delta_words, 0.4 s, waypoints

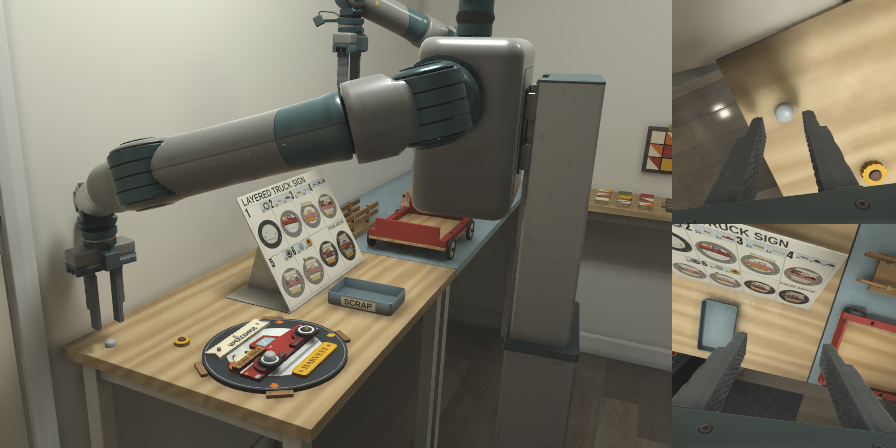R 36 157 1643, 0 100 0, 35 0 94, 75. L -464 575 1166, 0 100 0, 65 0 76, 39. Base. Camera 636, 1 29 96, 100 -2 0

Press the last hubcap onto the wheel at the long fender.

R right 0 L down 47 away 1 B500500500
